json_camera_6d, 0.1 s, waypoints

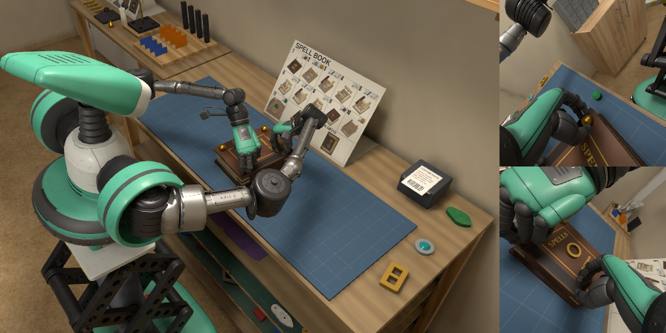R 105 -53 1487, 0 71 70, -69 -51 52, 11, tips 15 34 124, 23 60 125, 7 60 125, -10 40 66, -21 39 59. L -22 -2 1423, 2 71 70, -34 -65 67, 17, tips 14 -30 123, 24 -63 125, 6 -62 125, -10 -41 63, -22 -40 56. Base. Camera 1081, 0 -72 -70
{"right": {"position": [0.105, -0.053, 1.487], "rotation": [-0.722, 0.484, -0.494, -0.692, -0.506, 0.515], "gripper": 0.011, "thumb": [0.015, 0.034, 0.124], "index": [0.023, 0.060, 0.125], "middle": [0.007, 0.060, 0.125], "ring": [-0.010, 0.040, 0.066], "little": [-0.021, 0.039, 0.059]}, "left": {"position": [-0.022, -0.002, 1.423], "rotation": [-0.939, 0.254, -0.231, -0.343, -0.654, 0.674], "gripper": 0.017, "thumb": [0.014, -0.030, 0.123], "index": [0.024, -0.063, 0.125], "middle": [0.006, -0.062, 0.125], "ring": [-0.010, -0.041, 0.063], "little": [-0.022, -0.040, 0.056]}, "base": [0.000, 0.000, 0.000]}

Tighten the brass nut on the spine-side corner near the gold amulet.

{"right": {"position": [0.105, -0.047, 1.492], "rotation": [-0.724, 0.481, -0.495, -0.690, -0.506, 0.518], "gripper": 0.014, "thumb": [0.014, 0.031, 0.125], "index": [0.023, 0.060, 0.125], "middle": [0.006, 0.060, 0.126], "ring": [-0.010, 0.040, 0.065], "little": [-0.021, 0.039, 0.059]}, "left": {"position": [-0.021, -0.001, 1.425], "rotation": [-0.936, 0.252, -0.244, -0.351, -0.655, 0.670], "gripper": 0.002, "thumb": [0.015, -0.032, 0.123], "index": [0.024, -0.061, 0.125], "middle": [0.006, -0.060, 0.125], "ring": [-0.010, -0.041, 0.063], "little": [-0.021, -0.040, 0.057]}, "base": [0.000, 0.000, 0.000]}
